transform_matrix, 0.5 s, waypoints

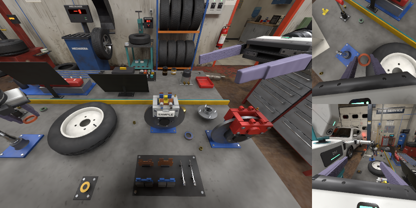R 392 -147 1267, -18 97 -17, 98 16 -13, 128. L 476 614 980, 29 31 -91, 74 -68 0, 49. Base. Head 0 43. Camera 153 0 1366, 73 0 -68, 0 -100 0
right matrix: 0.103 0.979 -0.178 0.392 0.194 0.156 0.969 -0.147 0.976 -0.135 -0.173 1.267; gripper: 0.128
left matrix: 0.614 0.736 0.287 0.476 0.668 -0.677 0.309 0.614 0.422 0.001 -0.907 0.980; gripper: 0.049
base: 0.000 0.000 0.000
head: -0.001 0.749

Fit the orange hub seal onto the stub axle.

right matrix: 0.103 0.979 -0.176 0.392 0.194 0.154 0.969 -0.147 0.976 -0.134 -0.174 1.267
left matrix: 0.471 0.855 0.220 0.425 0.775 -0.519 0.361 0.731 0.422 0.000 -0.906 0.994; gripper: 0.039
